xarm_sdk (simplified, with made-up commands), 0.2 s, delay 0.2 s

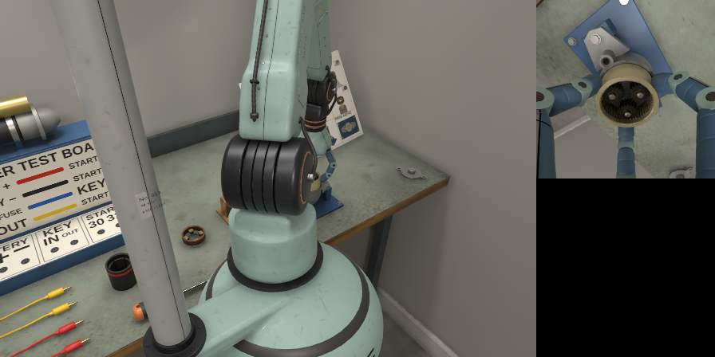R 225 -289 104, 0 1 -100, 43 -90 -1, 53, tips 0 -34 146, 31 18 146, -29 18 146. Base. Camera -446 292 744, 67 -45 -59, -56 -83 -1
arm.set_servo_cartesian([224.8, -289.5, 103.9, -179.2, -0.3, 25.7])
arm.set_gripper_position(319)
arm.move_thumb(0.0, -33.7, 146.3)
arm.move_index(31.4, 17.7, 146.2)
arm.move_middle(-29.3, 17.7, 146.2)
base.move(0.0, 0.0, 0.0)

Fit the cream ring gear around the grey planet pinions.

arm.set_servo_cartesian([225.2, -289.5, 107.1, -179.2, -0.3, 25.7])
arm.set_gripper_position(238)
arm.move_thumb(0.0, -32.8, 145.8)
arm.move_index(29.4, 16.2, 145.8)
arm.move_middle(-27.8, 17.1, 145.7)
base.move(-0.1, 0.1, 0.0)
